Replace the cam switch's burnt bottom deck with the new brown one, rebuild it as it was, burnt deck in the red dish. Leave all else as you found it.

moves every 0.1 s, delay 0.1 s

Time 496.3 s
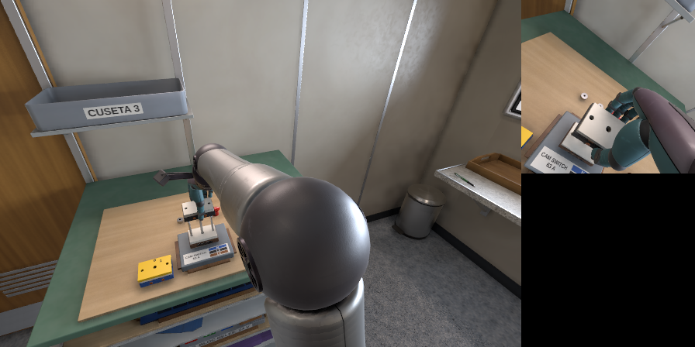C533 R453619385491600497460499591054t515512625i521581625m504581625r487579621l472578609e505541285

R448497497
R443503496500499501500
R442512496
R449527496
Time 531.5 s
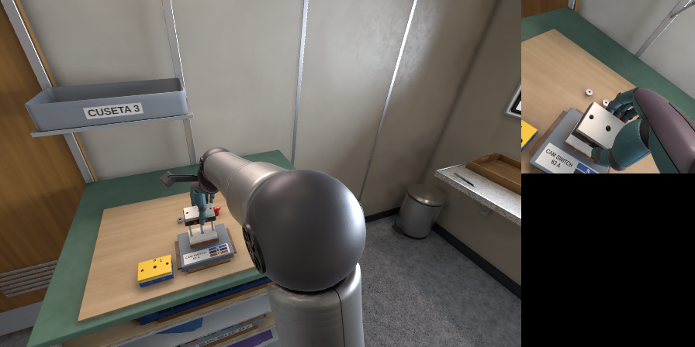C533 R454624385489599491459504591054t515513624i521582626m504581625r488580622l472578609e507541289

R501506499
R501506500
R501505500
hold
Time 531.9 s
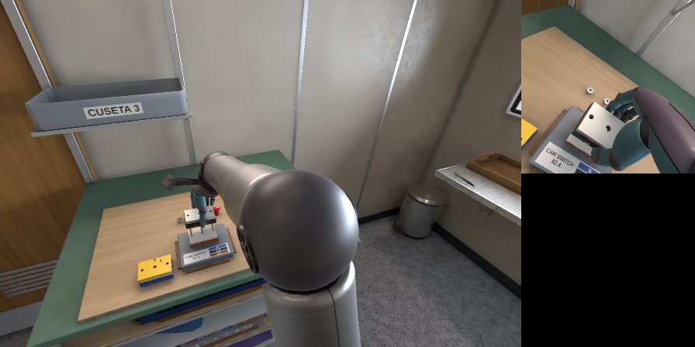C533 R454626385489599491459504591054t516513624i521582626m504581625r488580622l472578609e506541289

hold
hold
R501506499501500500500
R501515499
R501524498503500499500
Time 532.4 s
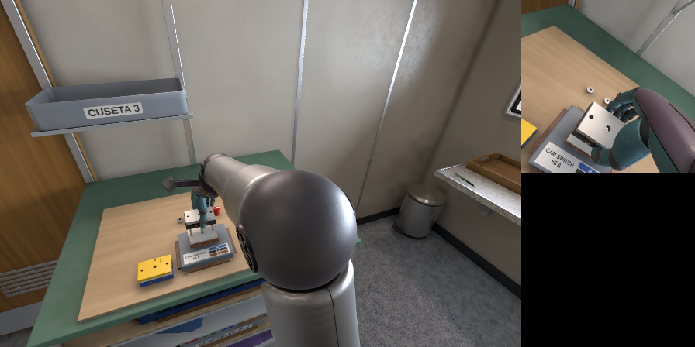C533 R454627385489599491459504591054t516513624i521582626m504581625r488580622l472578609e505542290

R501528498505500499500
R501526497505500499500
R501521498504500499500
R501512498
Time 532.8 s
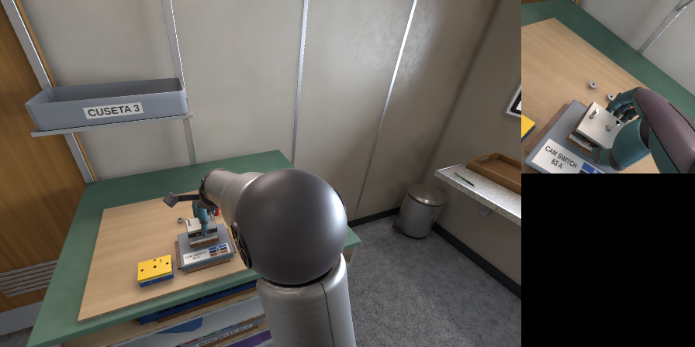C533 R454637384490599496459500591054t516513624i521582626m504581625r488580622l472578609e504543292

hold
R501501499501500500500
hold
hold
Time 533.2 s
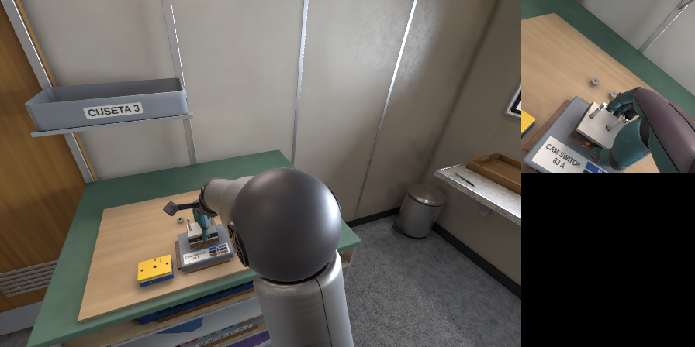C533 R454639384491600497459499591054t516513624i521582626m504581625r488580622l472578609e503543292

hold
Rt499507500i500496500m501498500r499499500
Rt499500500i500499500m500499500r500499500
Rt500498500i500502500m500502500r500502500l500502500
Rt500496500i500504500m500504500r501505500l500505500
Rt500492500i500508500m500509500r500511500l500512500
Rm500506500r500508500l500512499
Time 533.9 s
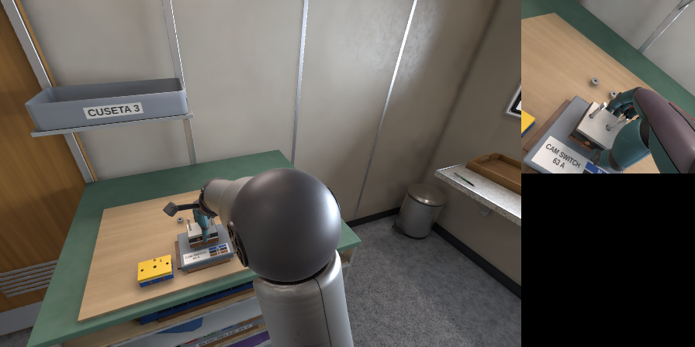C533 R454640384491600498459498591060t516510625i521585626m504584625r488583622l472582609e503543292

Ri500503500
Rt500499500
Rl500501500
hold
R501493500
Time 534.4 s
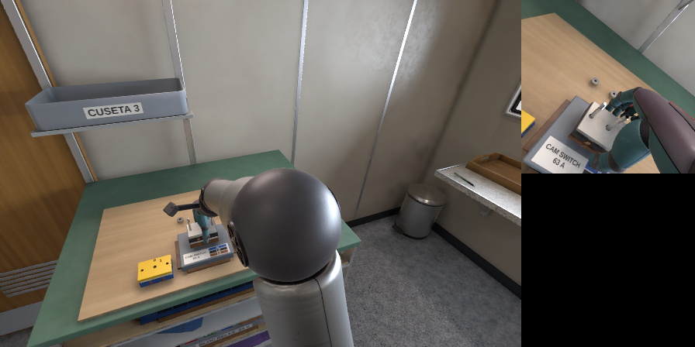C533 R454640384491600498459498591071t515504625i521590626m504589625r488590622l473590609e503543292

R501482500
R494474497
R482473492
R467480485
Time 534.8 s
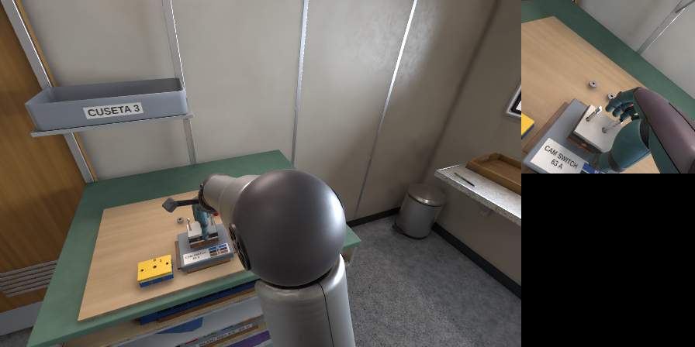C533 R454635384491600498459498591070t515504625i521589626m504589625r488590622l472591608e504542290

R454488480500501499500
R448497474
R447504468499501499500
R457513462
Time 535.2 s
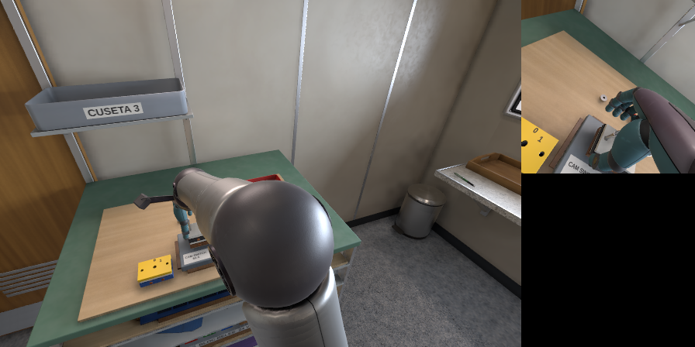C533 R440630379491600498460499591070t515504625i521589626m504589625r488590622l472591608e499542286

R471523458
R485529458
R494528464
R498520474
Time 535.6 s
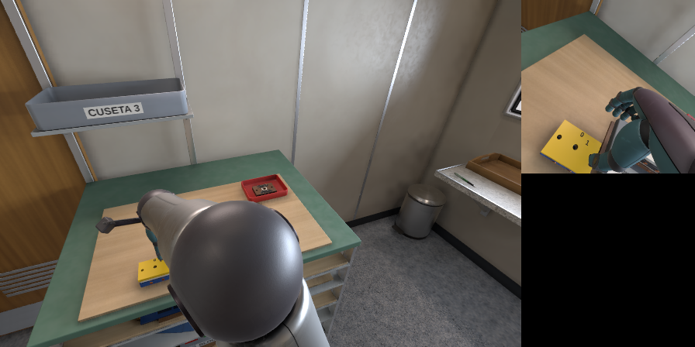C533 R428637366492600497460500592070t515504625i521589626m504589625r488590622l472591608e493543281

hold
hold
R501500499
hold
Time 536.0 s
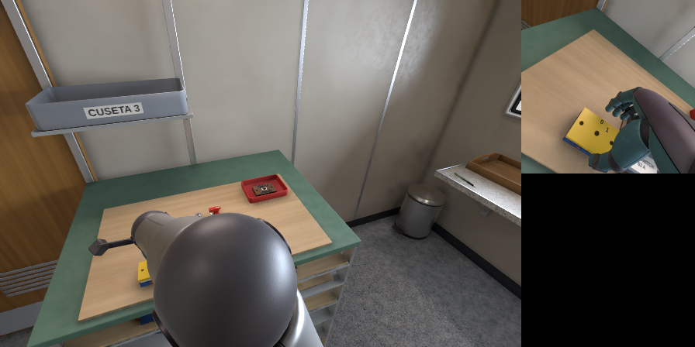C533 R427642359492600497460500592070t515504625i521589626m504589625r488590622l472591608e492544278

hold
R501511499
R501522499
R501529499
R501525499
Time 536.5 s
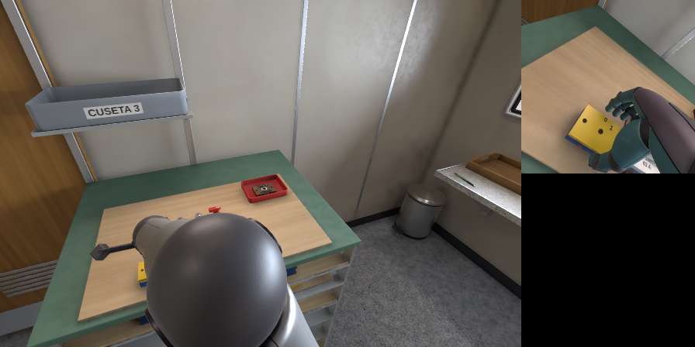C533 R427648359492600497460500592070t515504625i521589626m504589625r488590622l472591608e489545280

R501516499
hold
hold
hold
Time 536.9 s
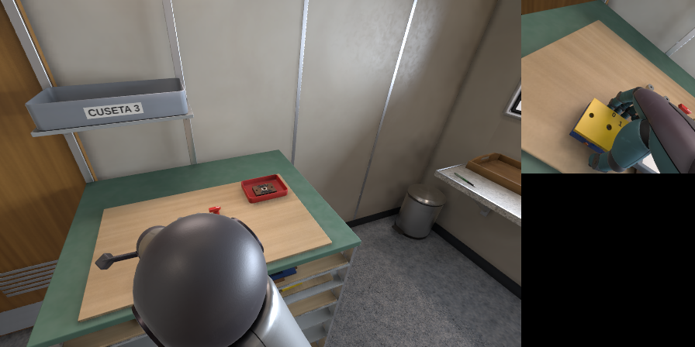C533 R427652359492600497460500592070t515504625i521589626m504589625r488590622l472591608e487546281

Rt500505500i500496500m500494501r500494500l500494501
Rt500511500i500490500m500488501r500488500l500487501
Rt500511500i500490500m500488500r500488500l500487500
R502500499500500500500t500510500i500489500m500488500r500494500l500496500
Rt500500499i500501500m500502500r500499500
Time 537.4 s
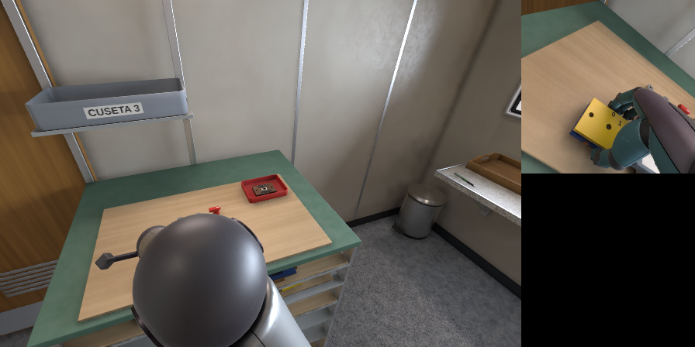C533 R427652359492600497460499592055t515511625i521581626m504581626r488579622l472578609e487546281

Rt500506499i500499499m500502499r500499500l500503500
Rt500511499i500497499m500501499
R501500499t500511499i500495499
Rt500513499i500491500m500495500l500497500
Rr500498499l500496500
Rt500513499m500494500
Rm500496499
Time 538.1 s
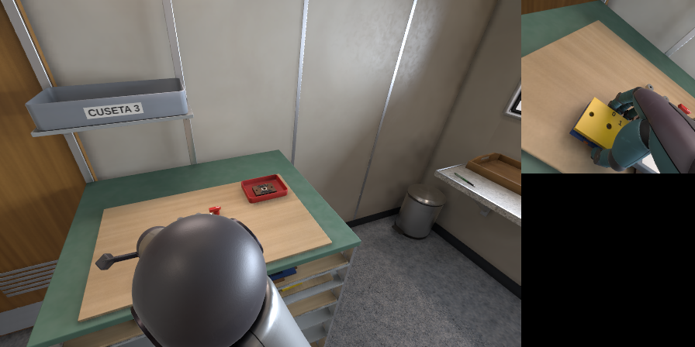C533 R427652359492600497460499592054t516512624i521581626m504581625r487580622l472578609e487546280

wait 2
R501494499
R501488499
R501479500
R501473500
R501472500
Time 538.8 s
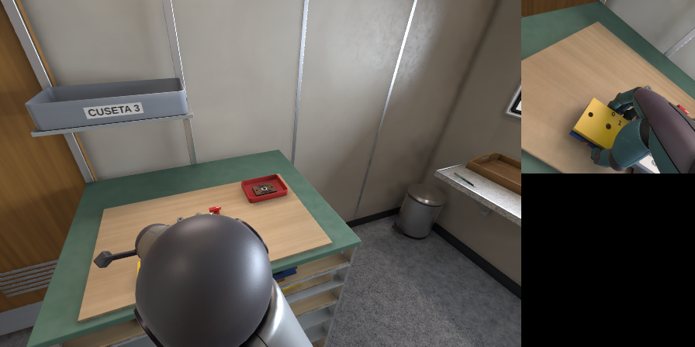C533 R427649359492600497460500592054t516512624i521581626m504581625r487580621l472577609e488545280

R501474500
R502474501
R504471502
R507461505
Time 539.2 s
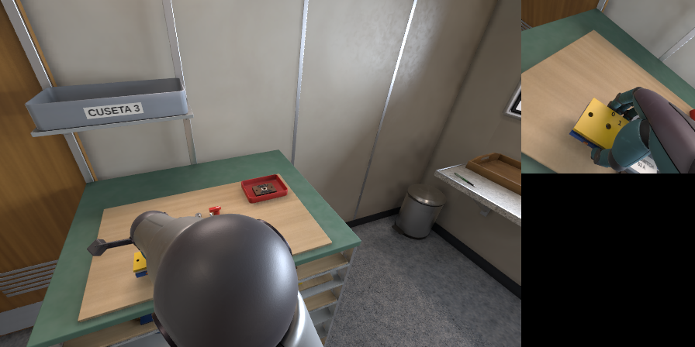C533 R427641359492600497460499592054t516512624i521581626m504581625r487580621l472577609e493543277

R511451509
R519446516
R527448524
R537465533
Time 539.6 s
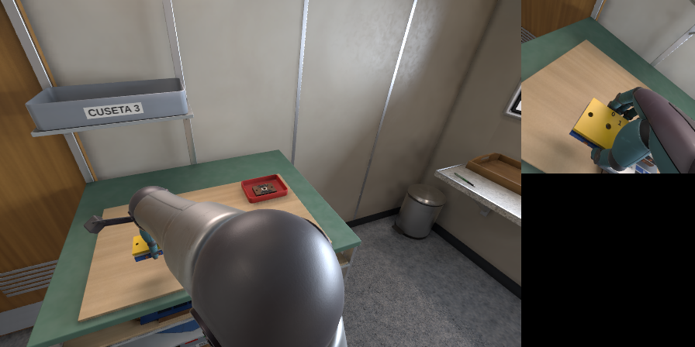C533 R430626362492600497460499592054t516512624i521581626m504581625r487580621l472577609e500541276

R544483540
R547498543e500501515
R546504542
R539506535
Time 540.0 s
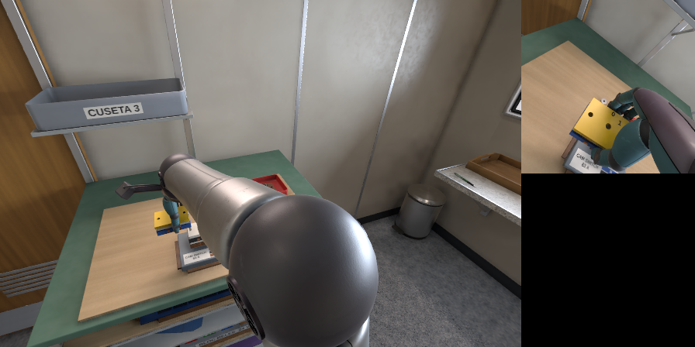C533 R443618374492600497460500592054t516512624i521581626m504581625r487580621l472577609e505540279

R531505527
R519503516
hold
hold
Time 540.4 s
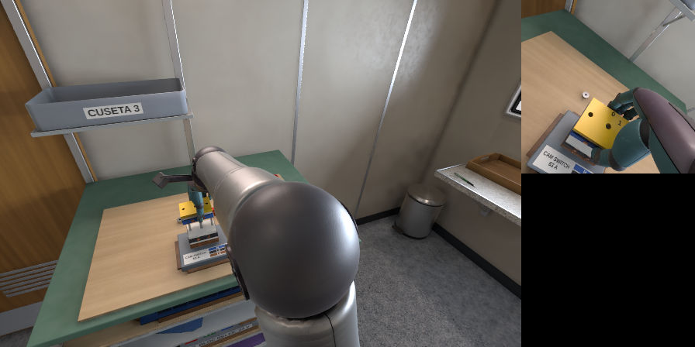C533 R454620385492600497460500592054t516512624i521581626m504581625r487580621l472577609e504541284

hold
hold
R502501500497500503500
R503502500494500506500
R504504501494500507500
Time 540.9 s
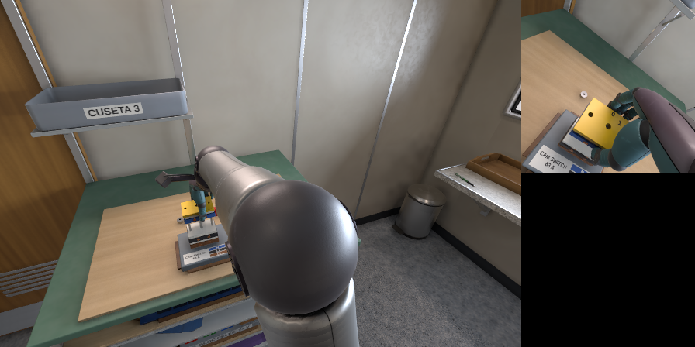C533 R455620385491600496460500592054t516512624i521581626m504581625r487580621l472577609e504541285

R503505500
R502506499498500502500
R501506499
R501506500
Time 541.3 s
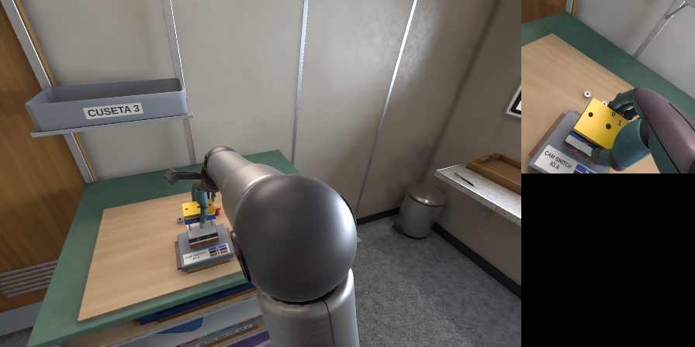C533 R455622385485599491460502591054t516512624i521581626m504581625r487580621l472577609e504541287

R501506500
R502505500
R502505499
R502505500
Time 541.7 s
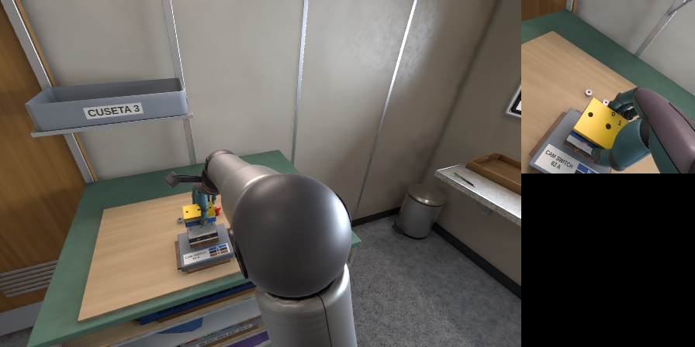C533 R455625385485598490460503591054t516512624i521581626m504581625r487580621l472577609e504542288

R501506500
hold
hold
hold
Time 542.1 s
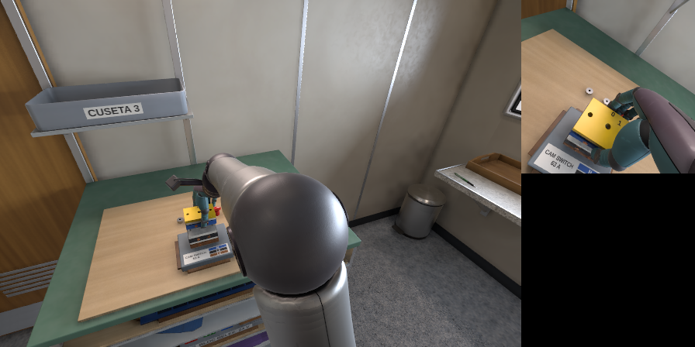C533 R455627385485598490460503591054t516512624i521581626m504580625r487579621l472577609e503542289

Rt499514499i499493499m500498501
hold
hold
R502509499
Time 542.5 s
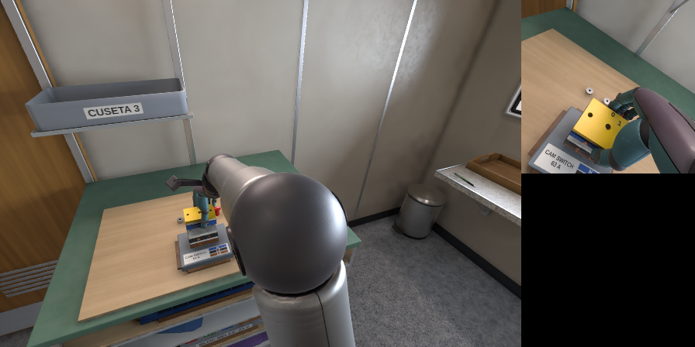C533 R455627385485598490460503592054t515512625i520581626m504581626r487579621l472577609e503542289

R502518499501500500500
R501521498504500499500
R501515497507500498500
R501507497506499498500
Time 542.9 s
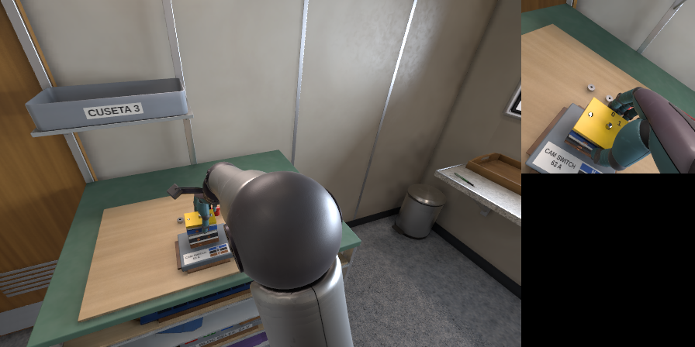C533 R455633385486599493460501592054t515512625i520581625m504581626r487579621l472577609e503542290

hold
hold
hold
R501501499t500507500i500496500m500498500r500499500
Rt500499500i500499500m500499500r500499500
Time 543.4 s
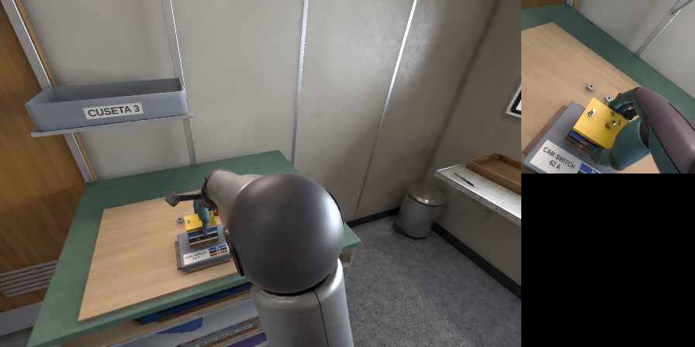C533 R455634385488599496459498591054t515512625i520581625m504581626r487580621l472577609e503542289

Rt500498500i500502500m500502500r500502500l500502500
Rt500496500i500504500m500505500r500505500l500505500
Rt500491500i500510500m500511500r500511500l500512500
Rm500509500l500513499
Rt500495500i500504500m500505499
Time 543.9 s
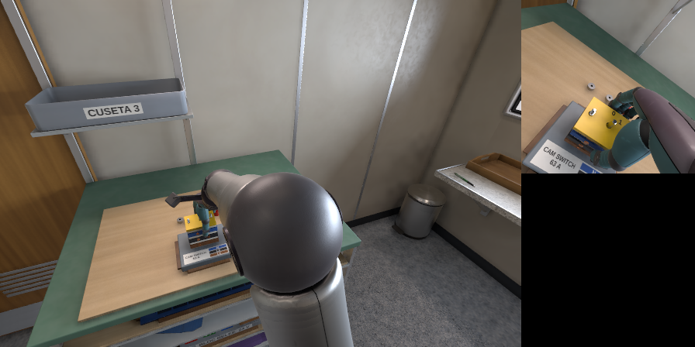C533 R455634385488599496459498591068t515506625i520588626m504588626r487587621l472587610e503542289

hold
R501499500
Rt500501500i501500500m500499500
R501493500
R501483499
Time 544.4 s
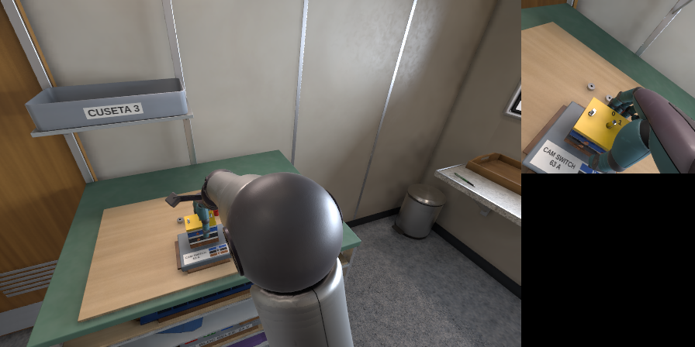C533 R455634385488599496459498591073t515503625i521590626m504591625r487591621l472592608e503542290

R501472499501502498500
R500465499502504494500
R499466499502505491500
R499472499502506490500
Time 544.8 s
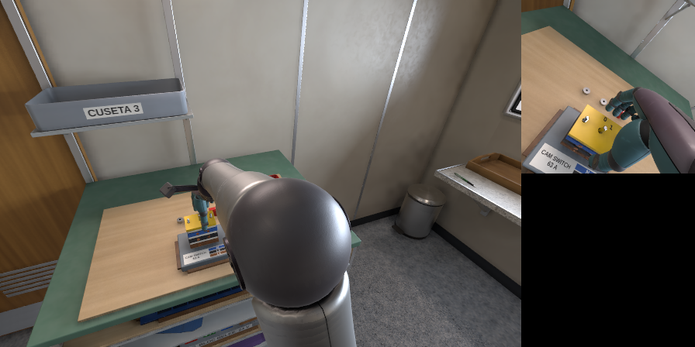C533 R455625385491600498461499592072t515503625i521591626m504590625r487591621l472592608e503541286

R500482499502505492500
hold
R501496500501501498500
hold
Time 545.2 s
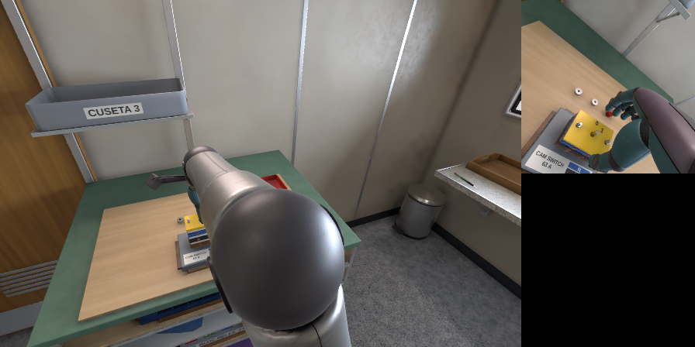C533 R455619385500600500466500594072t515503625i521591626m504590625r487591621l472592608e501541282

R502499499
hold
hold
Rt500498500i499502500m500495499r500499500
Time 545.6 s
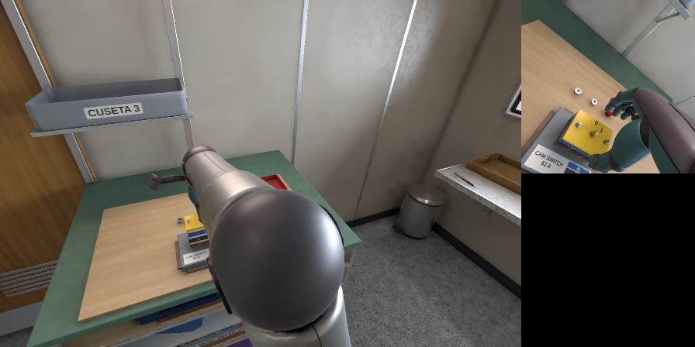C533 R455619385500600500466500594072t515503625i521591626m504590625r487591621l472592608e501541282

Rt500494500i497507500m500477491r500484497l501493502
Rt500489499i495512499m501458469r501458479l505467499
Rt500487498i495512498m502461455r502454459l508448478
Rr503468450l506456454
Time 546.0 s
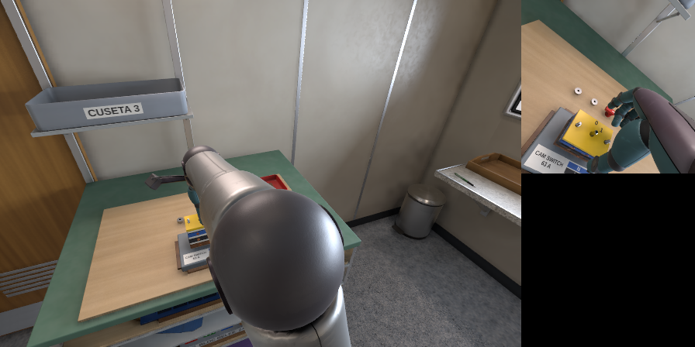C533 R455619385500600500466500594068t515495624i518600625m505556606r487561610l475571611e501541282

Rl503481454
Rm501498493l500498474
Rm500500495r500500496l500502491
Rl500501497
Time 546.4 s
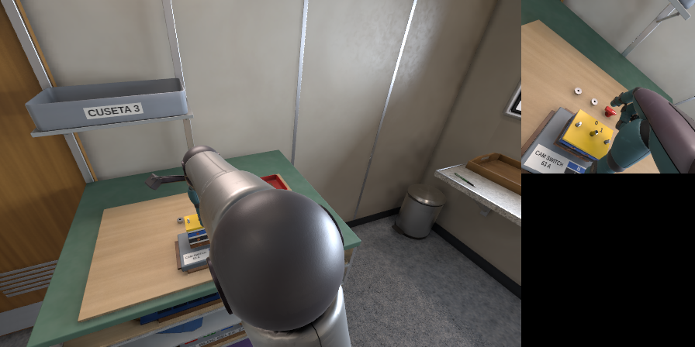C533 R455619385500600500466500594071t515488623i515605624m506543577r490540567l479538562e501541282

hold
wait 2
R495499514t500517502i500483502
R489499530
R482501548t500515501i500485501
